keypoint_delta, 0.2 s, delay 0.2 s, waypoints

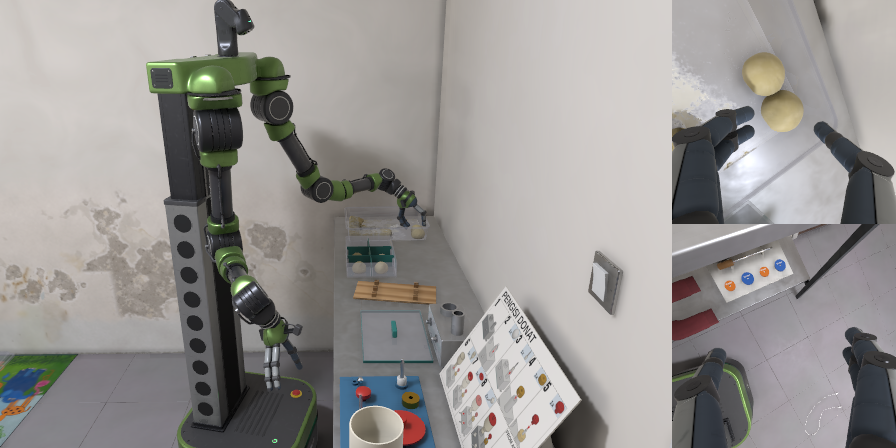R -143 869 1158, 25 91 -34, -37 -24 -90, 126, tips 0 -75 146, 12 74 147, -12 74 147. L 333 804 2107, 34 94 -1, 79 -29 -54, 66, tips 0 42 146, 12 -40 147, -12 -40 146. Base. Camera 1672, 0 36 93, 100 1 0

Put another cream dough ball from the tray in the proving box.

R501499499498501501499501501i500500500m500500500 L503513500497501502504499498t500498500i500501500m500501500 B500500500
